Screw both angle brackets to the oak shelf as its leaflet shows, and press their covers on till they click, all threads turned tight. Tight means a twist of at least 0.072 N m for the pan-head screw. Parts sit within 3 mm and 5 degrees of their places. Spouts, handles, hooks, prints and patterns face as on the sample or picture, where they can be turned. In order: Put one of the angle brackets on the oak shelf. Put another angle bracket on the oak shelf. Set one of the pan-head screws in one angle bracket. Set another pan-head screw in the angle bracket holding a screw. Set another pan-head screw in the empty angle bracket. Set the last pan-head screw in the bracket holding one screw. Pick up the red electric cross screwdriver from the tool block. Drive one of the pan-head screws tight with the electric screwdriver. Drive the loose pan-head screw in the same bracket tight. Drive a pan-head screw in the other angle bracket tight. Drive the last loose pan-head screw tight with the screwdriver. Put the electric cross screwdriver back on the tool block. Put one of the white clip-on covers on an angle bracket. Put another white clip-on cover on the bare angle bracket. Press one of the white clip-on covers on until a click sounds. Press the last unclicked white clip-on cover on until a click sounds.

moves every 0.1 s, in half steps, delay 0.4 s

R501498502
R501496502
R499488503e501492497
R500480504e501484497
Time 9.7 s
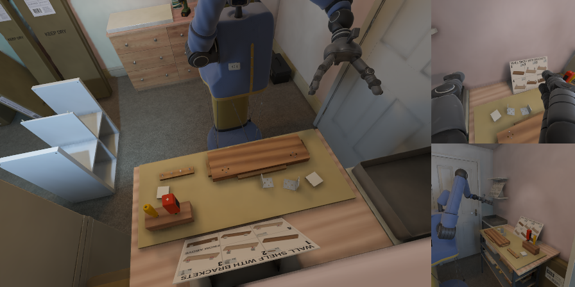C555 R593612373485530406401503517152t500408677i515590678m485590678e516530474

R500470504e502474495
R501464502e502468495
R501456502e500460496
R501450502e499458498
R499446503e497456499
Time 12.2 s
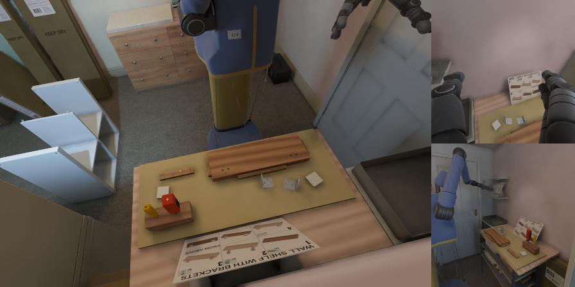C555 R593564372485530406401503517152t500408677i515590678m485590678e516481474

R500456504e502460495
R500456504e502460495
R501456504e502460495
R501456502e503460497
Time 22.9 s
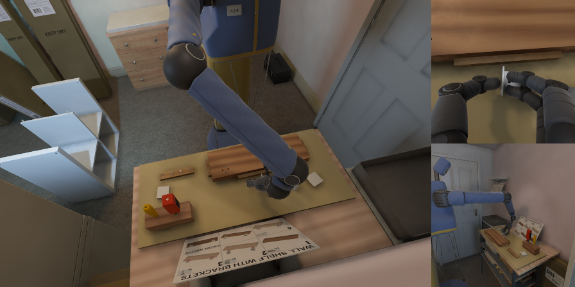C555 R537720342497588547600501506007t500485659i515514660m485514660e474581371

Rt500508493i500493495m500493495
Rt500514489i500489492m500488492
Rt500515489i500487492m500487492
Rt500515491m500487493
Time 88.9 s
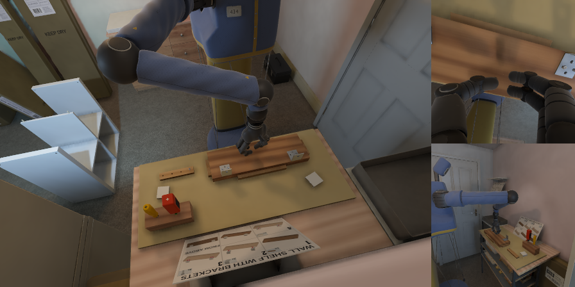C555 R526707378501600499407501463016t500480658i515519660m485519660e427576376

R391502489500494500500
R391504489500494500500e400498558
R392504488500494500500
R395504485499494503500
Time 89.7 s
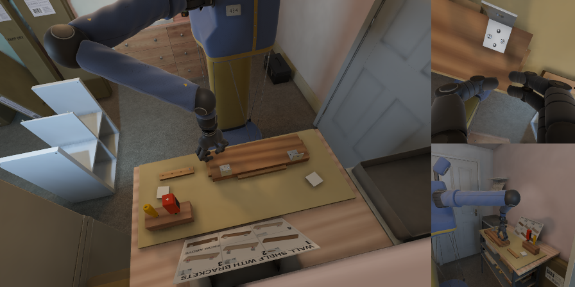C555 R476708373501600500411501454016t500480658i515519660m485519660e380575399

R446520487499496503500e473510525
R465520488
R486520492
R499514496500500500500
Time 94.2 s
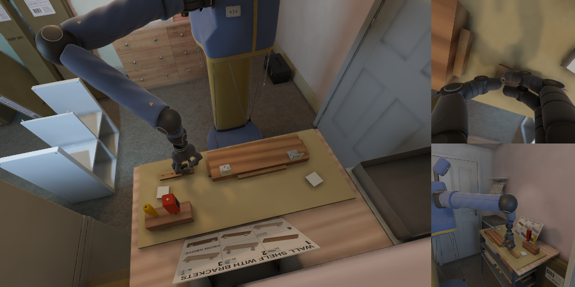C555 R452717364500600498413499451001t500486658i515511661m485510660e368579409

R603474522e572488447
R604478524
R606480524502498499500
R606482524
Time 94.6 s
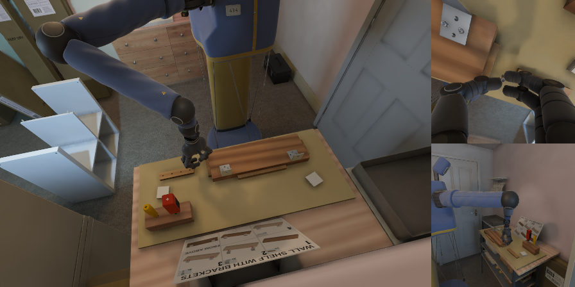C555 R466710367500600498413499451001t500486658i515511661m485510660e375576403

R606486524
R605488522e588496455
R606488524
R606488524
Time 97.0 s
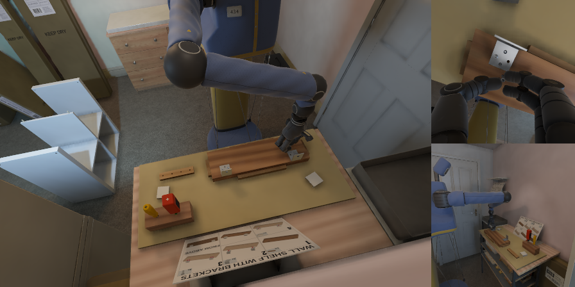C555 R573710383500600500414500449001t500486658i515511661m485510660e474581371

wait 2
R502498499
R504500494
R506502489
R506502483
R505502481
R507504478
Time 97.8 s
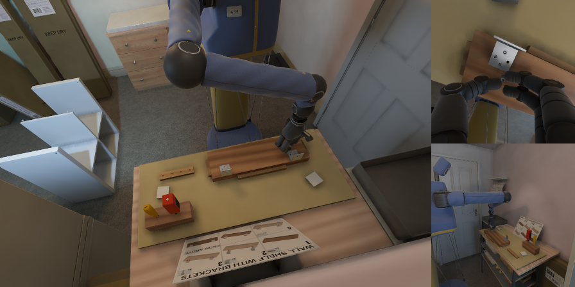C555 R573710382501600500414500449001t500486658i515511661m485510660e474581371

R506504483
R506504487
R502506495
R503506501
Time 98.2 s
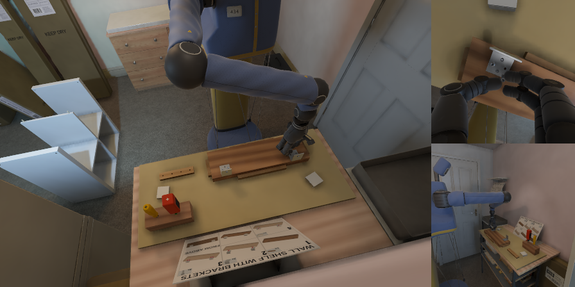C555 R574711378501600500414500449001t500486658i515511661m485510660e475581371

R501506504
R500504504
R499504503
R501502502
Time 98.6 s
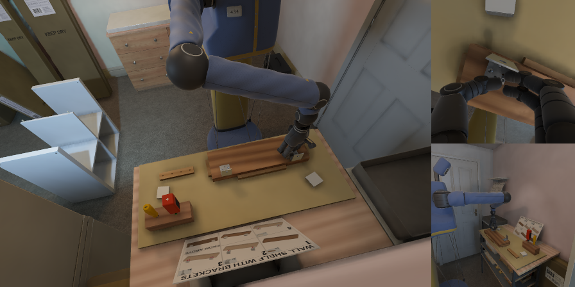C555 R575712376500600500414500449001t500486658i515511661m485510660e475582371

R501502504
hold
hold
hold
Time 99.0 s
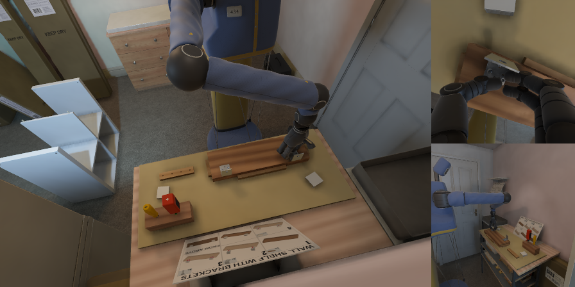C555 R574713376501600500414500449001t500486658i515511661m485510660e475583371

hold
hold
R503500501
R503502501
R501502502
R501500502
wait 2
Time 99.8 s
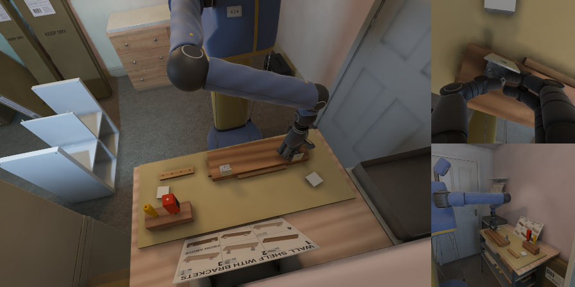C555 R575714376501600500414500449001t500486658i515511661m485510660e476583371

hold
R501500504
R501502504
R501502502
R501500502t500501500i500499500
Rt500499500i500501500m500501500
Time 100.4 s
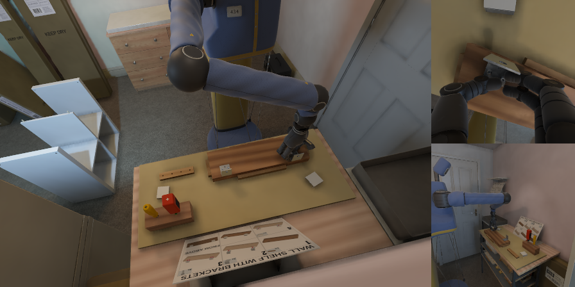C555 R575715376501600500414500449001t500486658i515511661m485510660e476584371

Rt500497500i500502500m500503500
Rt500496500i500504500m500504500
Rt500494501i500505500m500505500
Rt500494501i500505499m500505500
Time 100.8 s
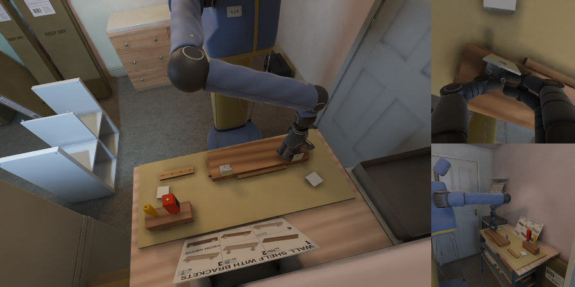C555 R574715376501600500414500449001t500487658i515511661m485510660e476584371

Rt500494501
Rt500495501
hold
Rt500498501
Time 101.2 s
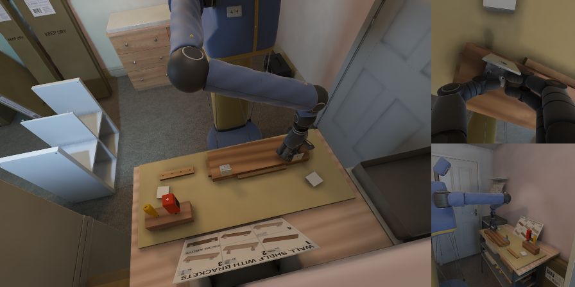C555 R574715376501600500414500449011t500482658i515516661m485515660e476584371

Rt500498502
Rt500499502
hold
Rt500500502
hold
R501498504
R498494507t500494501i500505500m500505500
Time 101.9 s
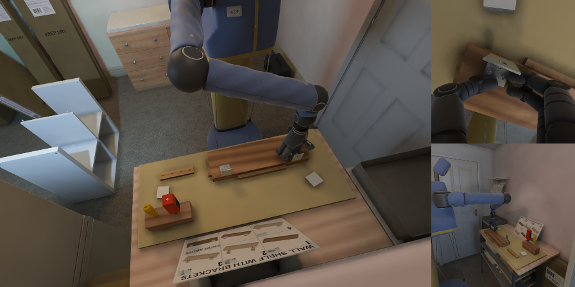C555 R575715376501600500414501449016t500479659i515518660m485517660e476584371

R496484512t500489502i500508500m500508500
R491472514t500492499
R484460515t500498498e483468500
R480452514t500502498e481466501
R476450511
R478454509
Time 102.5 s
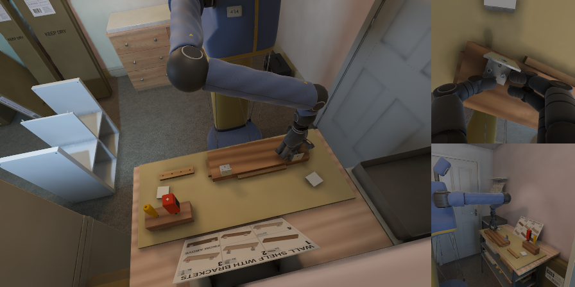C555 R574713377501600500414500449028t500472660i515523660m485522660e474582371

R483472506
R493480503501500502500
R499490503
hold
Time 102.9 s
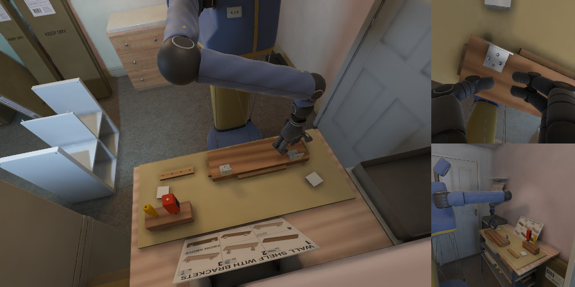C555 R569704379501600499414500449030t500473658i515525660m485525660e469575371

hold
hold
Rt500500501i500501501m500501501
Rt500493508i500508507m500508507
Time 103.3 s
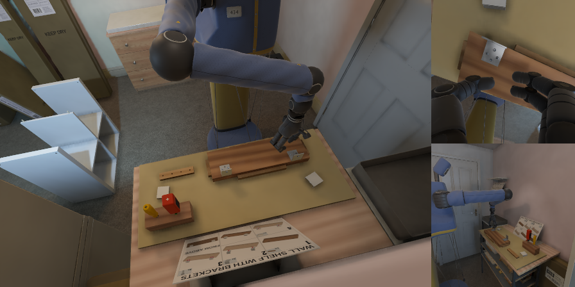C555 R567700380500600500414500449030t500473658i515525660m485525660e468573371

R501498502t500474519i500528518m500528518
Rt500456520i500550519m500550519
Rt500449511i500555510m500555510
hold
Rt500477496i500518497m500518497
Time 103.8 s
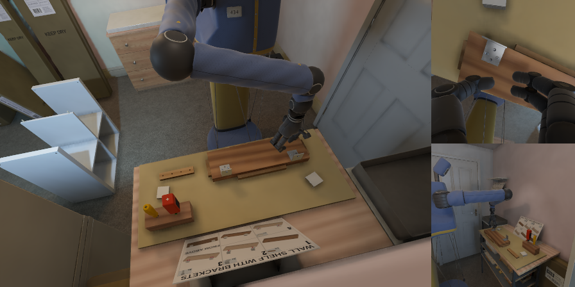C555 R567700380500600500414500449033t500471660i515527662m485527662e468573371

Rt500490497
hold
Rt500503500i500497500m500496500
R496496501498504501500t500512500i500489500m500488500
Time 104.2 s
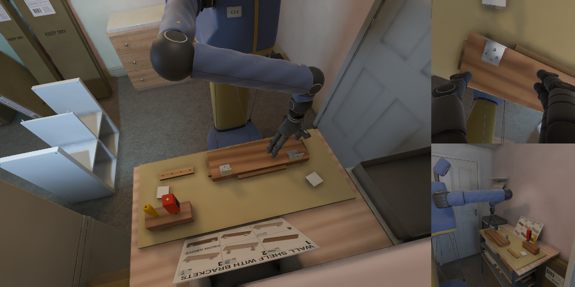C555 R567700380500600500414500449149t500415679i515587679m485587679e468573371

R489496498497510499500i500489500
R478494493497518499500t500510499i500490499m500489499
R469492491495526498500t500507499i500490499m500489499
R459488488492532497500t500506500i500489500m500489500
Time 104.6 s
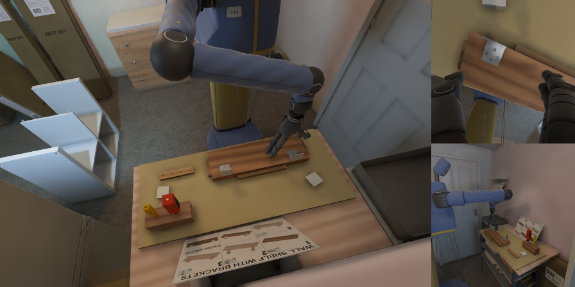C555 R567700380500600500414500449152t500411677i515588679m485587678e467573371

R454488486492536497500t500506500i500489500m500488500
R451488485492538497500t500507500i500488500m500487500
R451488485492538497500t500507500i500489500m500488500
R451488485492538497500t500508500i500488500m500488500
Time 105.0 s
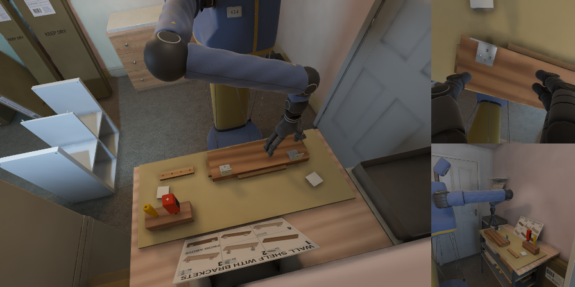C555 R563700378501600497408500460128t500423677i515575678m485573678e462574371

R452488486492538495500t500508500i500488500m500488500
R454488486492538495500t500509500i500488500m500488500e445496508
R451488485493538494500t500509500i500488500m500495500e446496510
R451488485493538492500t500510500i500495500m500495500
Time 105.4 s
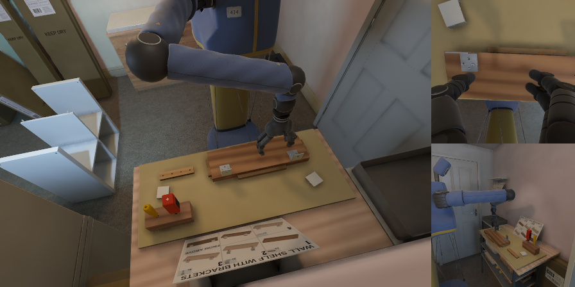C555 R551697374503600490401502490103t500432677i515559678m485557678e447574372

R451488485493538492500t500509500i500495500m500496500
R452488486493538492500t500511500
R454488486493538492500t500501500m500499500
R454490486492538490500t500501500i500497500m500497500
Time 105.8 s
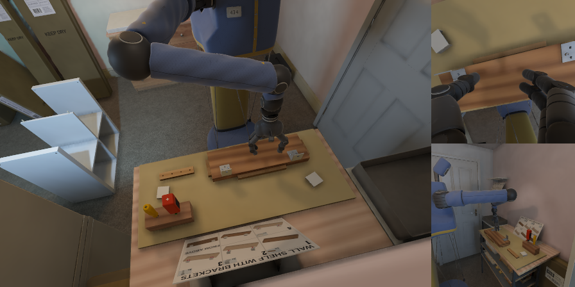C555 R540695370504599484402507518080t500443677i515545678m485546678e435573374

R451488485494538490500t500505500i500499500m500499500
R449488485494536490500t500504500i500499500m500499500
R451488485494536490500e438504522
R453488484493536488500t500502500i500499500m500499500e438504524
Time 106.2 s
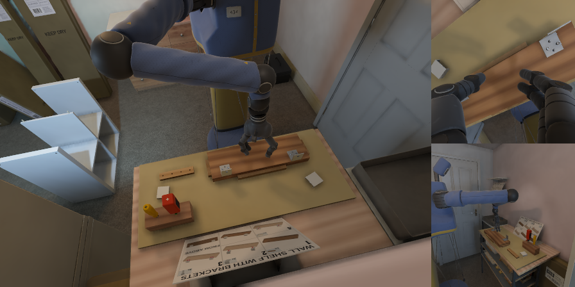C555 R530693366505597478411515544068t500451677i515542678m485542678e423574377

R453488484493538488500i500501500m500501500e439502526
R451490485493538488500
R451486485495536487500
R453486484494536485500
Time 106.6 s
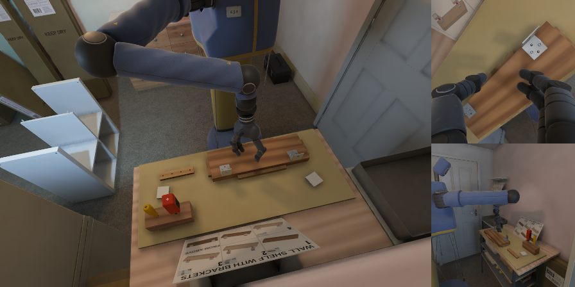C555 R519691362506596472428524565064t500455677i515541678m485541678e411574382

R451490485494536485500
R451490485494536485500
R454488486494534485500
R454488486494534483500e440508538
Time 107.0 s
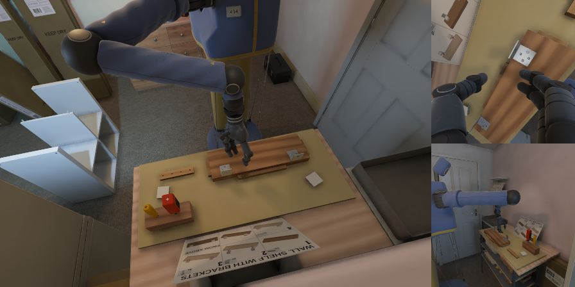C555 R508689358507594466451533580063t500456677i515542678m485542678e398575388

R453488484495534482500e439508541
R452488482495534482500e438510545
R452488482495534481500
R451488485495534481500
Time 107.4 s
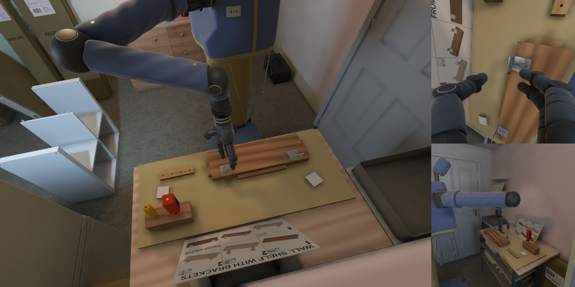C555 R499687355508592461474540588063t500456677i515542678m485542678e389577393

R453484484495534481500
R453488484495534481500
R454488481496534478500
R454488481496534478500e447510551
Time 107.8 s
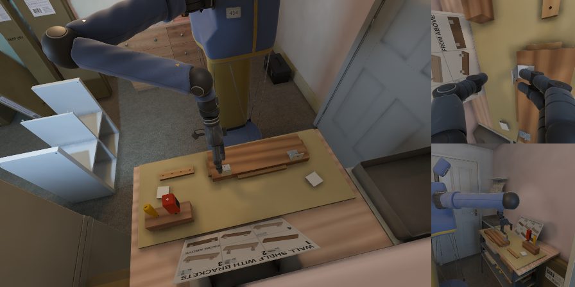C555 R487685350510589455506545589063t500456677i515542678m485542678e374579404

R453490484496532478500e446510555
R455488483496532478500e450510554
R452490482496532478500
R454488481495530476500
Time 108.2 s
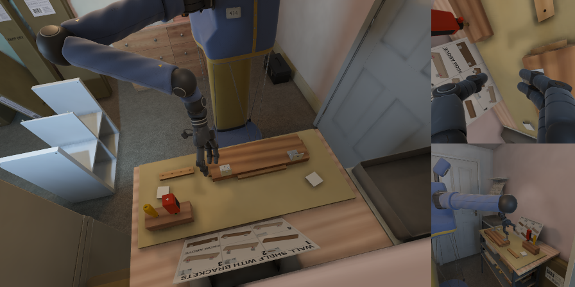C555 R478683346511586450531545584063t500456677i515542678m485542678e366581411

R453488479495530476500
R453486479495530476500
R455488479497530475500
R455488477496530474500
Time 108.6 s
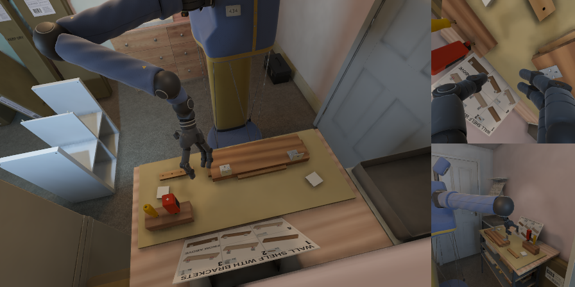C555 R467682341512582444560539570063t500456677i515542678m485542678e354583424

R456488476496530474500
R457488478496530474500
R461488476496528474500
R465488475495524476500
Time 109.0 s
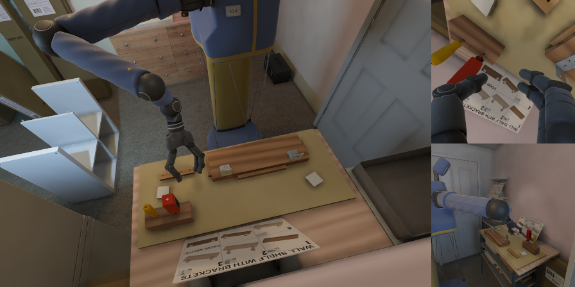C555 R457679336514578440580528554063t500456677i515542678m485542678e347585434

R467490476496522478500
R477492479497518482500
R484492480499514485500
R492494486499508492500
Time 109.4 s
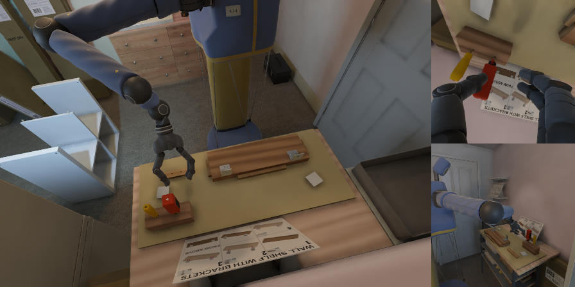C555 R447678330515574435593512534063t500456677i515542678m485542678e342587443

R498494490499504496500
R502496495
hold
R503496501
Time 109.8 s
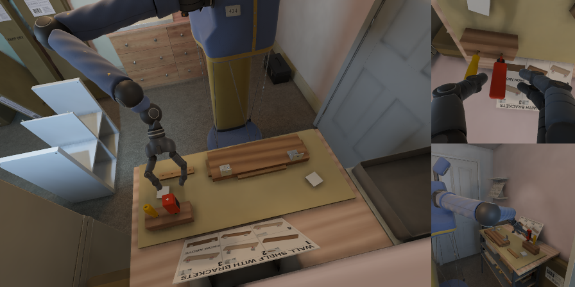C555 R442677325515572432597501523063t500456677i515542678m485542678e341587445

hold
hold
hold
hold
